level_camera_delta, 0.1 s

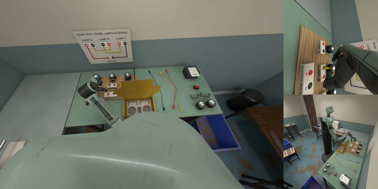R -315 634 445, 37 83 43, -76 0 65, 29, tips 22 23 129, 22 90 131, 8 53 89, -13 48 80. Base. Camera 755, 0 86 50, 100 0 0

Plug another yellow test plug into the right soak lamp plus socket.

R503519466483514516501t500500500i500500500m500500500r500500500 B500500500
